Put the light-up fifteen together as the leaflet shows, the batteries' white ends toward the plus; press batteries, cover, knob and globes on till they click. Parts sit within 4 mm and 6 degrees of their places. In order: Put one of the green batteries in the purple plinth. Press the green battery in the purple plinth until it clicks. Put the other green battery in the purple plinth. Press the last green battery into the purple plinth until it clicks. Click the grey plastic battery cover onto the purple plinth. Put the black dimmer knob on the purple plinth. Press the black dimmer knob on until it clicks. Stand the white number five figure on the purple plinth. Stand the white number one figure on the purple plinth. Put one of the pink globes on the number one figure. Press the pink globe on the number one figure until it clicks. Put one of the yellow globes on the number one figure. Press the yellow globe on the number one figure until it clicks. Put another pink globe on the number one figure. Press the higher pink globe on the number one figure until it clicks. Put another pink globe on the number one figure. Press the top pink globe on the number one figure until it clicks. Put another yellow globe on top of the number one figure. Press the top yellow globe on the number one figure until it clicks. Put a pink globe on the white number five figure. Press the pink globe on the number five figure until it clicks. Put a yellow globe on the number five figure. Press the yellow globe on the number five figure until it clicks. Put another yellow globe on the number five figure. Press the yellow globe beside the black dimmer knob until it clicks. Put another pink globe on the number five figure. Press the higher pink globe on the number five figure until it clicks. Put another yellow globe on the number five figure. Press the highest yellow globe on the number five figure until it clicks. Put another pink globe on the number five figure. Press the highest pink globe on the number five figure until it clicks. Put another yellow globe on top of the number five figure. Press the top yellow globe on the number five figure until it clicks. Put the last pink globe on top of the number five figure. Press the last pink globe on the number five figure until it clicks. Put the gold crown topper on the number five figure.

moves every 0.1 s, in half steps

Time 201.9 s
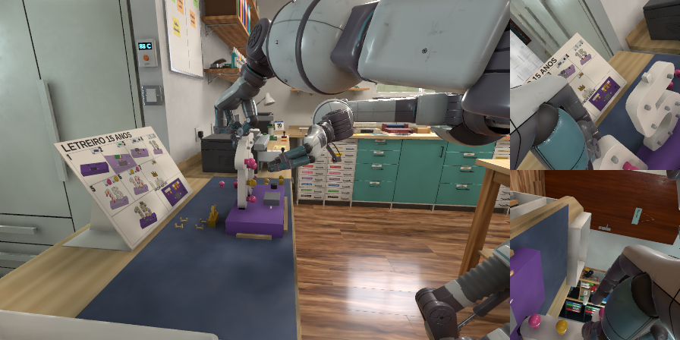C515 R513541419410544504490489401016t521533653i523583655m509554593e598509551 L487526418499600500584500446000t530447600i526442653m508445593e560490302

R519530619470534433500e573460562 Li500503499
R509534620468536430500e572460554
R499534623468536430500 Li500503499
R492536628468536430500
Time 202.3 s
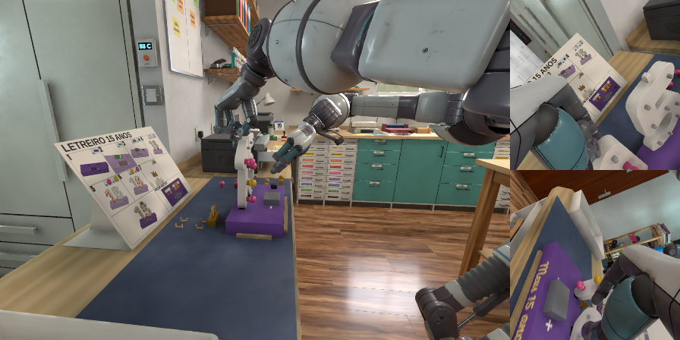C515 R517550445443582508458479412016t521533653i523583655m509554593e614502564 L487526418499600500584500446000t530446600i526442653m508445593e560490302

R487538633468534432500 Li500502499
R481540634468534434500
R474542633471534435500e531502516
R461546621474530443500 Li500501499
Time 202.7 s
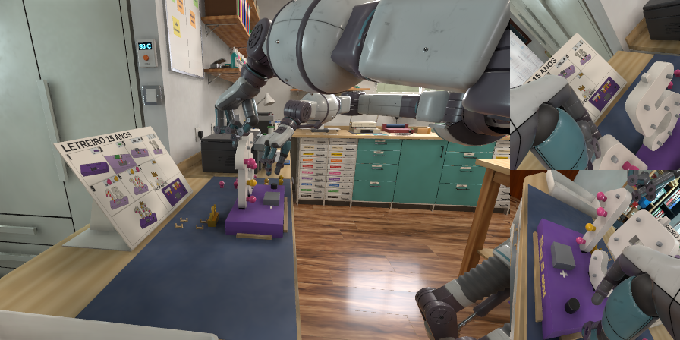C515 R516559473489599494429488430016t521533653i523583655m509554593e624501570 L487526418499600499584500446000t530446600i526441653m508445593e560490302

R454550601479524452500
R466562561488514469500
R483560525496506488500 Li499500500
R499552504e496514499
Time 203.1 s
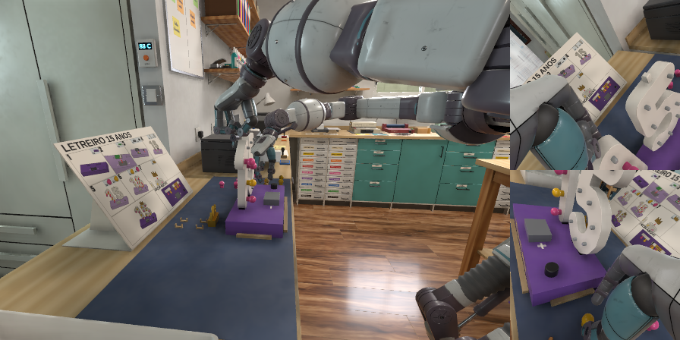C515 R510571487511598483420498440016t521533653i523583655m509554593e622507569 L487526419499600499584500446000t530446600i526442653m508445593e560490302

R502534500e496508499 Li500499500
R502516498500500502500e496504499
hold
R500502500 Li500499500
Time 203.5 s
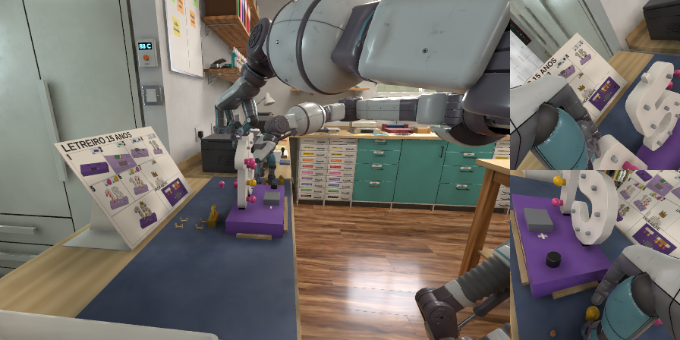C515 R510576487511598483420498440016t521533653i523583655m509554593e622508569 L487526418499600499584500446000t530446600i526441653m508445593e560491302

hold
R500500500t500503500i500498500 Li499498501
Rt500506500i500495500
hold
Rt500505500i501495500 Li500501500
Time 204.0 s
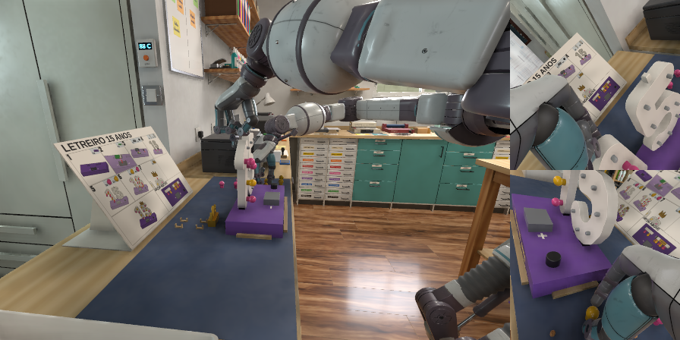C515 R510576487510598483420498440009t521537653i523579655m509554593e622508569 L487526418499600499584500446000t530446600i526440654m508445593e560490302

Rt500505500i501495500 Li500501500
Rt500505500i501495500
Rt500502499i500497499
Rt501506498i501494498m500500497
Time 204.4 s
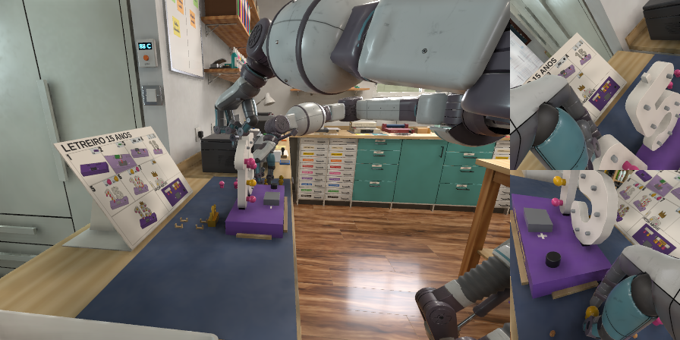C515 R510576487510598483420498440006t521539654i524577655m509554593e622508569 L487526418499600499584500446000t530446600i526440654m508445593e560490302

Rt501511496i501489496m500499496
hold
R500498500t501512497i501489497m500500496
R500486500i502489497m500500496
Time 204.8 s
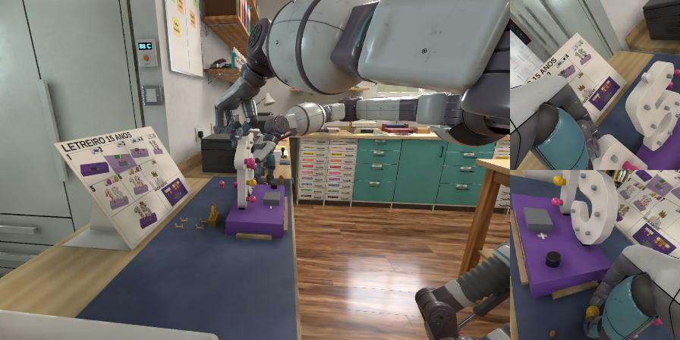C515 R510576487510598483420498440004t521540653i524576655m509553589e622508569 L487526418499600499584500446000t530446600i526440654m508445593e560490302

R502472498m500500496
R511450480505498505500m500500496
R522434456510494515500
R535430422519486532500m500500496e511458505
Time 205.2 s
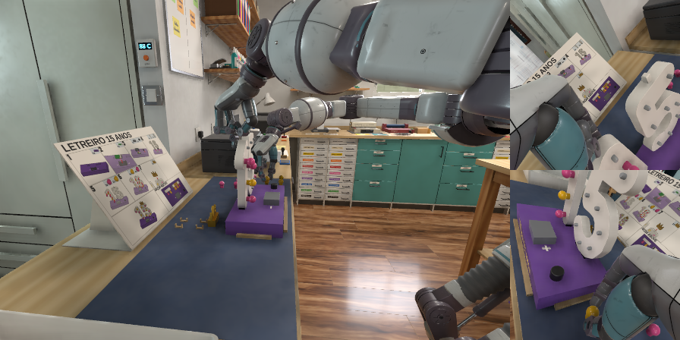C515 R512566483506599487421496438004t521540653i524576655m509554584e623504569 L487526419499600499584500446000t530446600i526440654m508445593e560490302

R544436397527478547500e504456501
R540438385534474558500t502511497m500501497
R533446388537472561500
R519442390537470563500
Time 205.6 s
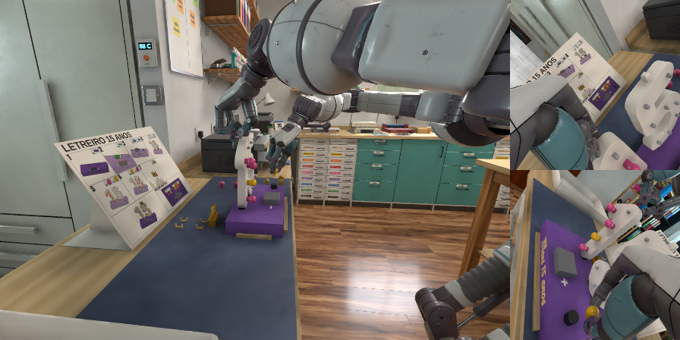C515 R518553461467594508438485423005t521540653i524576655m509555580e621497568 L487525418499600500584500446000t530446600i526440654m508445593e560491302

R515446391538470565500m500501498
R507446390538470565500e433498455
R500446389539470565500
R490444388540470567500
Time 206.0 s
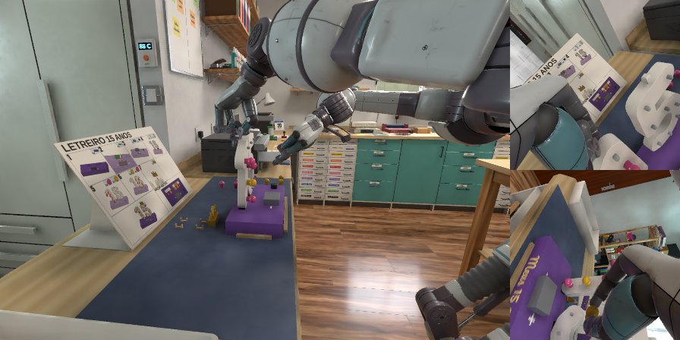C515 R518541441430569519461485409005t521540653i524576655m509556578e607496558 L487525419499600499584500446000t530446600i526440654m508445593e560489302

R483452393537470563500e425512438
R457458413532474556500e435506441
R439468438525480545500e451504450
R443484468514488526500
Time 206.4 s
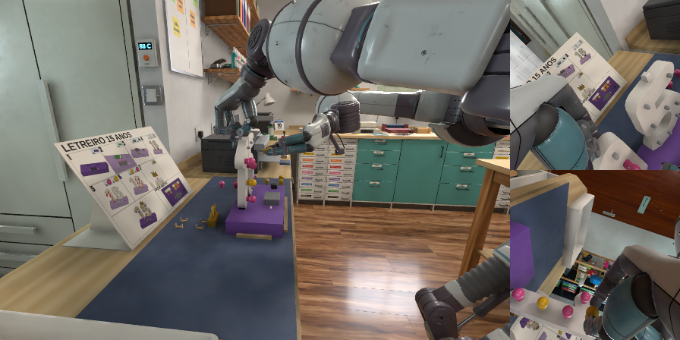C515 R510529418404525514485499401005t521540653i524576655m509556578e593498546 L487526418499600499584500446000t530446600i526440654m508445593e560491302

R461494493
R480504505
hold
hold
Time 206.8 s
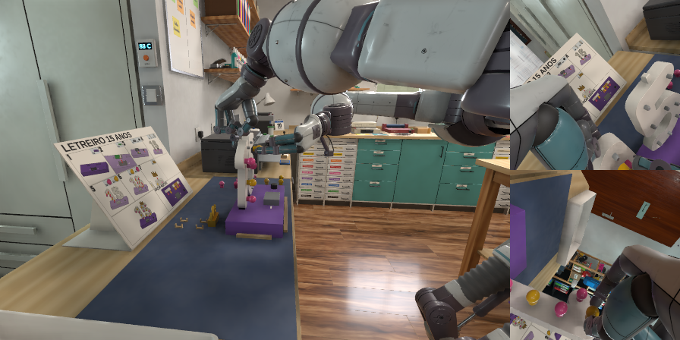C515 R504528417403520513487500401005t521540653i524576655m509556578e591498545 L487526419499600499584500446000t530446600i526440654m508445593e560491302

R498500500
hold
hold
R495498507
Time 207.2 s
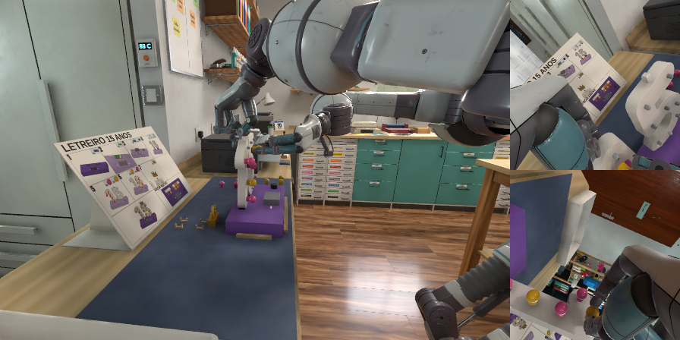C515 R504528417403520513487500401005t521540653i524576655m509556578e591498545 L487526418499600499584500446000t530446600i526440654m508445593e560491302

R489496510
R485496508
R482498505
R488500502t503512497
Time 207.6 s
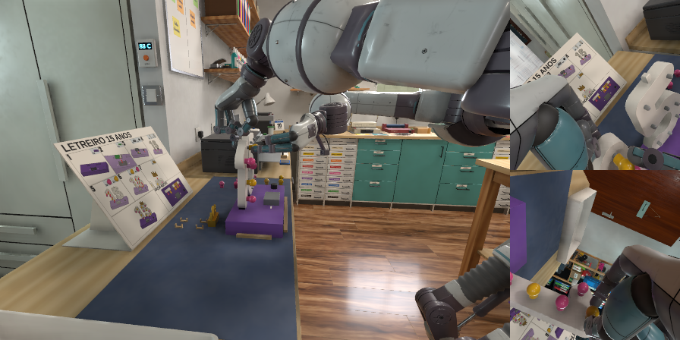C515 R502527419403520513487500401005t521540653i524576655m509556578e592498545 L487526418499600499584500446000t530446600i526440654m508445593e560491302

hold
hold
hold
hold
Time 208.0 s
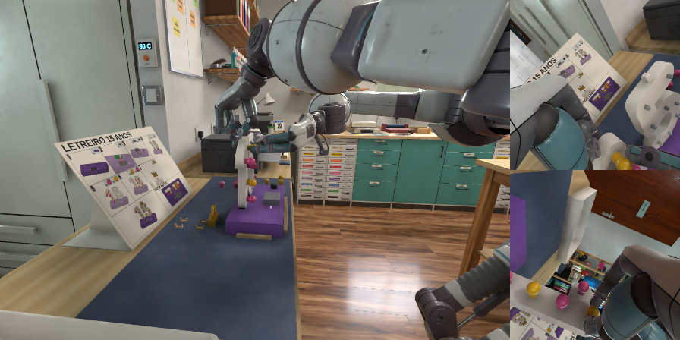C515 R501527419403520513487500401005t522540653i524576655m509556578e592498545 L487526418499600499584500446000t530446600i526440654m508445593e560491302

Rt502509498i501492498
Rt500503499i500497499
Rt500499500i500501500
hold
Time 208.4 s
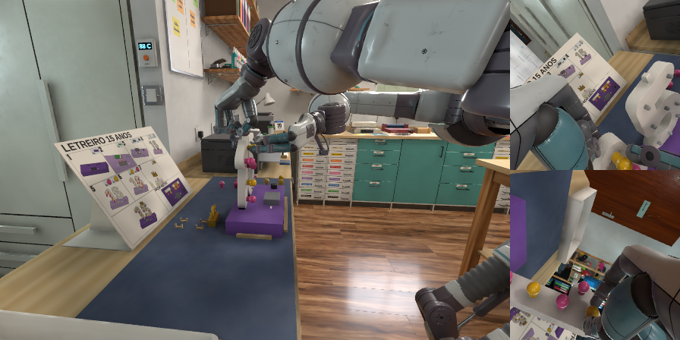C515 R501527419403520513487500401008t522539653i524578655m509556578e592498545 L487526418499600499584500446000t530446600i526440654m508445593e560491302

Rt500499500i500501500
Rt500499500
Rt500497500i500503500
Rt500495500i499504500
Rt500496500m500500501
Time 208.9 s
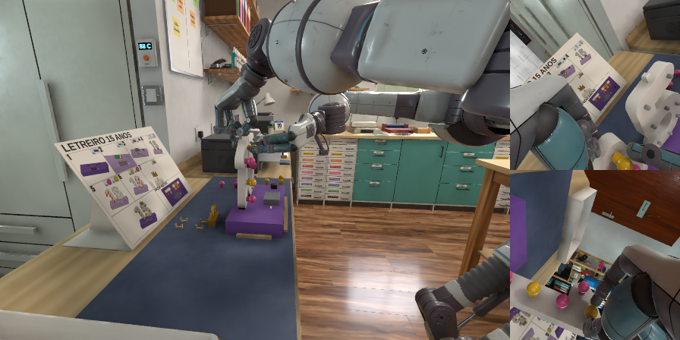C515 R501527419403520513487500401012t522536653i524580655m509556578e592498545 L487526418499600499584500446000t530446600i526440654m508445593e560491302

Rt500498500m500499507
R502500500m500498509
R514500498m500499510
R525500494
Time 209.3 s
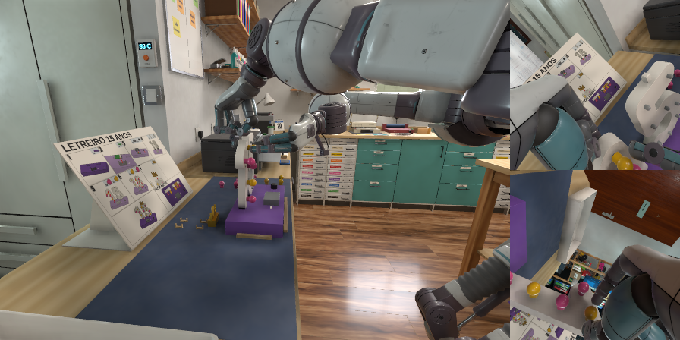C515 R502527419403520513487500401014t522534653i523582655m509554587e592498545 L487526418499600499584500446000t530446600i526440654m508445593e560491302

R527502480m500501505
R522502467e478498475
R503504467m500500503e476496471
R485502478
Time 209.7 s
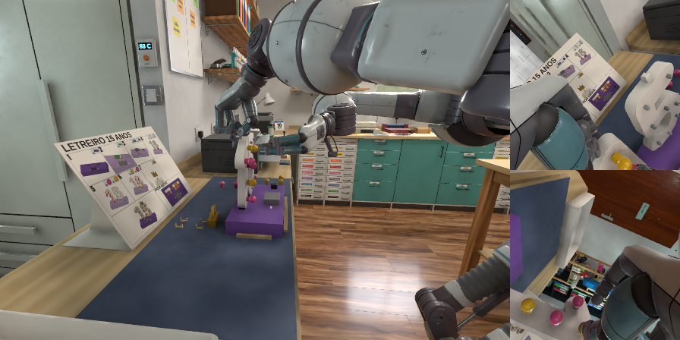C515 R506528413403520513487500401014t522534653i523582655m509554592e589498542 L487526418499600499584500446000t530446600i526440654m508445593e560491302

R477500491
R478500501
R478500505t500501500
R477500505 Li501505499
